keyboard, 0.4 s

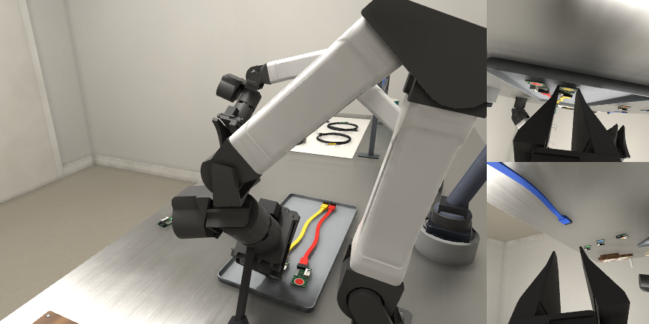R -48 324 906, -46 70 -54, 79 6 -61, 33. L 42 376 467, 35 70 62, -87 1 49, 24. Camera 1193, -1 35 94, 100 2 0

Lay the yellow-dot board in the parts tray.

R> a2 f1 s2 L> i1 x10
